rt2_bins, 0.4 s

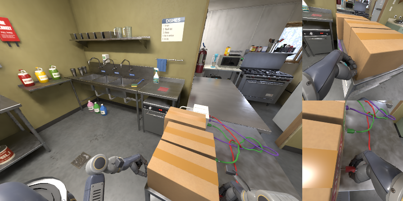R 381 -192 65, -14 43 -89, 84 -42 -33, 14, tips 12 34 123, 23 61 126, 5 64 125, -10 43 56, -22 42 51. L 357 142 83, -7 -70 -71, -100 10 0, 2, tips 15 -38 125, 23 -53 125, 6 -56 126, -10 -40 66, -21 -39 60. Base. Camera 118 29 639, 82 29 -49, 33 -94 0

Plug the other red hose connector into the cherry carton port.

0 127 129 127 128 128 128 255 128 128 128 128 128 128 128 128 128 128 128 128 128 128 128 128 130 128 128 128 128 244 128 128 128 129 126 128 128 128 128 128 128 128 128 128 128 128 128 128
